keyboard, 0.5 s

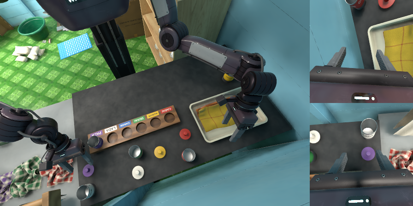R -347 582 4, 17 86 -48, -94 -1 -34, 72. L 243 549 130, -13 89 -43, 1 44 90, 75. Base. Camera 693, -7 91 42, 100 8 0

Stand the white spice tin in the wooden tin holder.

R> a4 f14 s55 k8 e4 l2 z3
